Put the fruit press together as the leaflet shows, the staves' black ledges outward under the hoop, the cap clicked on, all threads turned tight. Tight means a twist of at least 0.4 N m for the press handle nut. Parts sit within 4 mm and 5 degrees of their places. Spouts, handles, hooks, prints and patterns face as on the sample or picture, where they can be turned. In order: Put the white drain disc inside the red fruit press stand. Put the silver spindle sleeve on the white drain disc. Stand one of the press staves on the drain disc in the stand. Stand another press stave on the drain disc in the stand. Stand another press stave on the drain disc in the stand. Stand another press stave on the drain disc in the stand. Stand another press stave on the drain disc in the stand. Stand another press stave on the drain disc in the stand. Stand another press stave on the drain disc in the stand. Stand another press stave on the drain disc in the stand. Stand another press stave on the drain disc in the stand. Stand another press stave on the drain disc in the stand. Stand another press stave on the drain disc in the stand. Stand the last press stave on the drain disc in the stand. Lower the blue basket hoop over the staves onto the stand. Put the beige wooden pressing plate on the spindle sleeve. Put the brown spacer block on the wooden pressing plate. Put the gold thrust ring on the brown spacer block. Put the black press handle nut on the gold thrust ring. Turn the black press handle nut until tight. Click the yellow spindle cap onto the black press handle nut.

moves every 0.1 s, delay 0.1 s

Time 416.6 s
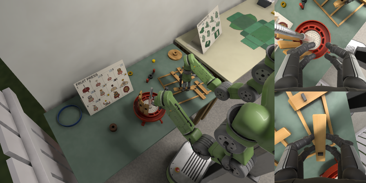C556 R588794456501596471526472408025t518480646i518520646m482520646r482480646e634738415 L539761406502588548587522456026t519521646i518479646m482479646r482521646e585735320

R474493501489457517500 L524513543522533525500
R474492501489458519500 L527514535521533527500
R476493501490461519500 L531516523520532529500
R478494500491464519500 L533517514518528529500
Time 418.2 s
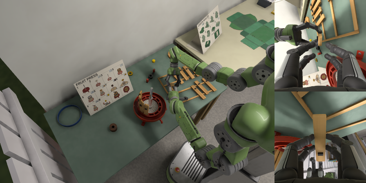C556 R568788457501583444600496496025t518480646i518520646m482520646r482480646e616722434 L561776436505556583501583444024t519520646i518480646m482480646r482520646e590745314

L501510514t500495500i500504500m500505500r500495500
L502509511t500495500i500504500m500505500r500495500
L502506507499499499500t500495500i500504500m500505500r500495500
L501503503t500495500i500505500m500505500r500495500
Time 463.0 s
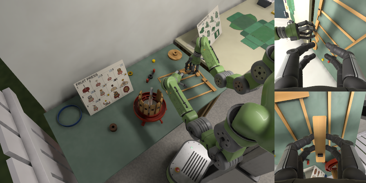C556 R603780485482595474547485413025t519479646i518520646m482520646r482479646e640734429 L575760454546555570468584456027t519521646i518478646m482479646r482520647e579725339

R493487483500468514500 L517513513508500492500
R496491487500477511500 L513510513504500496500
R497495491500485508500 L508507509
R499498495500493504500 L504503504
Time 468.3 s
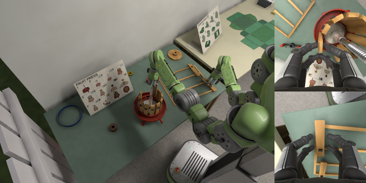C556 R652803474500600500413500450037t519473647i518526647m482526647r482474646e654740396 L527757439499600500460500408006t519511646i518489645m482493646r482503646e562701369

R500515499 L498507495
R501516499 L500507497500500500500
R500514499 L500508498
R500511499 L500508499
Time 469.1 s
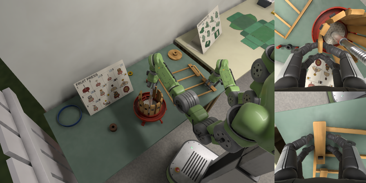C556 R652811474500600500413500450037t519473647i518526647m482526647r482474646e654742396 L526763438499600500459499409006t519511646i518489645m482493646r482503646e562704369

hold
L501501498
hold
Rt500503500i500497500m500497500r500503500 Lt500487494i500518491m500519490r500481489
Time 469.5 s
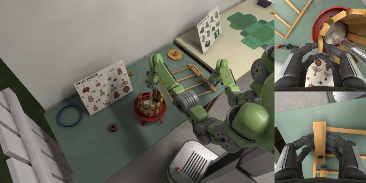C556 R652811474500600500413500450037t519474647i518526647m482526647r482474646e654742396 L526763438499600500459499409006t519511646i518489645m482493646r482503646e562704369

Rt500505500i500494500m500495500r500505500 L500506499t500496498i500506498m500507497r500493497
Rt500505500m500495500 L500511499t500501500i500499500m500499500r500501500
Rt500505500i500494500m500495500r500505500 L500509498t500501500i500499500m500499500r500501500
Rt500501499i500498499m500498499r500502499 L500505499t500501500i500498500m500499500r500501500
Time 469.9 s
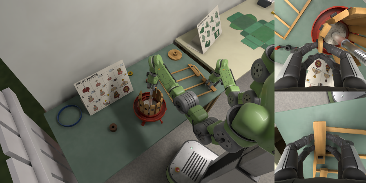C556 R652811474500600500413500450028t519478647i518522647m482522647r482478647e654742396 L526766438499600500459499409010t519513646i518487646m482491647r482505647e562705369

Rt500506498i500490497m500491497r500509497 Lt500502500i500498500m500498500r500502500
Rt500511496i500483494m500483494r500516494 L500500498t500506500i500495500m500493500r500507500
Rt500514495i500479492m500479492r500520492 L500493498t500509500i500492500m500489500r500514500
R500499500i500480492r500520493 L501486499501500500500t500506500r500513500
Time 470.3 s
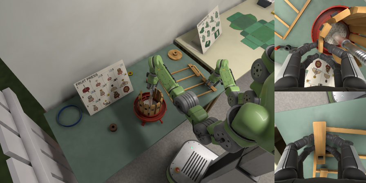C556 R652811474500600500413500450025t519479646i518520646m482520646r482479646e654742396 L526764438499600500459499409024t519520646i518481646m482484647r482514647e562705369

R500491499m500481493 L504477504503501498500t500502500i500497500
R498482499499497500500 L509474511507501495500m500497500
R490473501498487501500 L518485523514502491500
R479469503496476503500 L527500532521503488500i500500501r500501500
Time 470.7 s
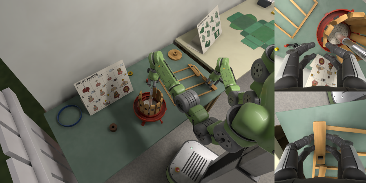C556 R650803474499600499418499443025t519479646i518520646m482520646r482479646e653740397 L531756444506599511458513410026t519521646i518479646m482479647r482520647e562702368

R467472505494463506500 L533507533524504486500
R459477507494454509500 L537508527526504486500
R456479508494450512500 L541508520527504486500
R455480508495449513500 L544509513527504486500
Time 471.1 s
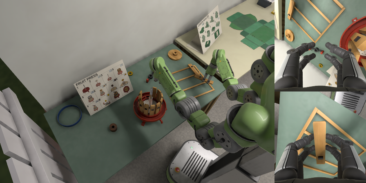C556 R633792477491599487469485406025t519479646i518520646m482520646r482479646e651734409 L547759457527586544460552424026t519521646i518479647m482479647r482521647e566713361

R456480507497450515500 L547509505527504486500
R456480507498451517500 L548509499527503487500
R457480507499452518500 L547509494525502488500
R460481506501456519500 L543510493521502490500
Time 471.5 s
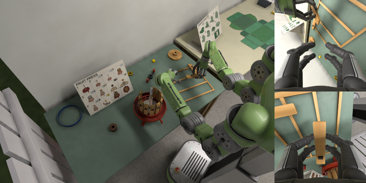C556 R614783481483595474544483412025t519479646i518520646m482520646r482479646e645725422 L568761458543557570470582451026t519521646i518479647m482479647r482521647e575728345

R465485505501463517500 L535511500515501493500
R472488504501470514500 L526512508509501496500
R480492504501478511500 L516510510505501498500
R487495502501486508500 L508507508502500499500
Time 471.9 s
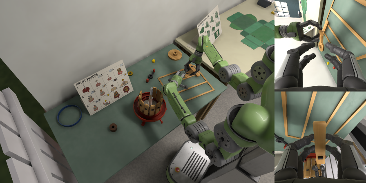C556 R601778483477591465581498442025t519479646i518520646m482520646r482479646e640719431 L580765461548543576475590465026t519521646i518479647m482479647r482521647e579733342

R494497500501494504500 L504503504
hold
R501500498501500501500
hold
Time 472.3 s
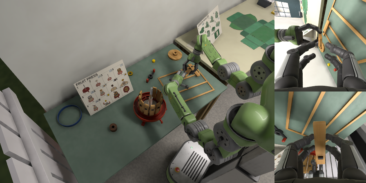C556 R599777483476590465585502447025t519479646i518520646m482520646r482479646e639719432 L581765462548543577476590465026t519521646i518479647m482479647r482521647e579733342

hold
hold
hold
R500500499 L502503503t500496500i500506500m500505500r500495500
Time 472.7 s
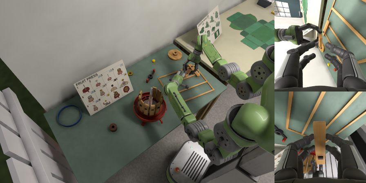C556 R599777483476590465585502447025t519479646i518520646m482520646r482479646e639719432 L581766462548543577476590465026t519521646i518479647m482479647r482521647e579733342

L505505507
L508507510t500496500i500506500m500505500r500495500
L509508511t500496500i500506499m500505500r500495500
L508507510t500496500i500506499m500505500r500495500
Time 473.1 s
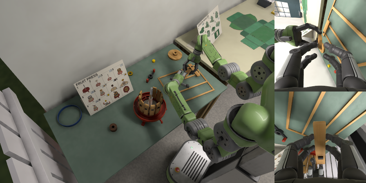C556 R599777483476590465585502447025t519479646i518520646m482520646r482479646e639719432 L584769467548543577476590465013t519515646i518486647m482485647r482515647e579733346

L505505507500499500500t500496500i500505500m500505500r500495500
Lt500496500i500499500m500505500r500495500
L501501499t500501500i500499500m500505500r500495500
Lm500505500r500495500
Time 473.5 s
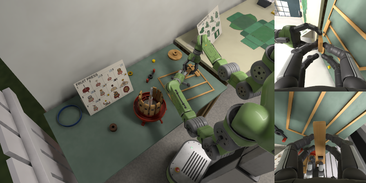C556 R599777483476590465585502447025t519479646i518520646m482520646r482479646e639719432 L585769469548543577476590465011t519513647i518486647m482491647r482509647e579733348

Lm500505500r500495500
Lt500493498i500510496m500508496r500492496
L500501499t500485494i500520491m500517490r500483490
Lt500481491i500526486m500524485r500476485
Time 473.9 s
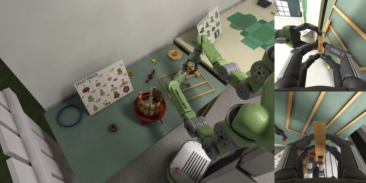C556 R599777483476590465585502447025t519479646i518520646m482520646r482479646e639719432 L585769469547543577476590465006t519511646i518488646m482495645r482505645e579733348

hold
Lt500483492
Li500525487m500522487r500478487
Rt500510497i500486495m500486495r500515495
R500500498t500503499i500495499m500495499r500505499
Rt500499500i500501500m500501500r500499500 L500500498
Rt500499500i500501500m500501500r500499500
Rt500498500i500501500m500502500r500499500
Rt500498500i500502500m500502500r500498500
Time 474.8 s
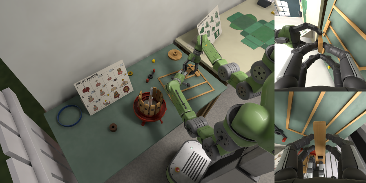C556 R599777483476590465585502447030t519476646i518522647m482523647r482477647e639719432 L585769469547543577476590465006t519511646i518488646m482495645r482505645e580733348

R500499499t500497500i500503500m500502500r500497500 L499501498
R502492502t500499500 L494502492499500500500
R506485507500503498500t500499500i500503500m500502500 L486503486497499500500
R511489515499516492500m500502500 L472498485488495499500
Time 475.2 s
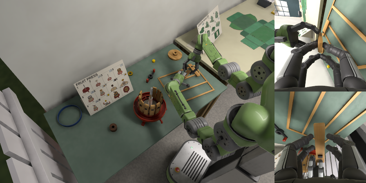C556 R600773485476591465584501445035t519475647i518525647m482524647r482474647e640717433 L582770466547544576476590463006t519511646i518488646m482495645r482505645e579733346

R516500521498530485500 L457490487478491497500
R519512523498541481500 L447486488472488498500
R520521523499548480500 L442485488469486500500
R520524523501551481500e502512504 L441484487470486504500
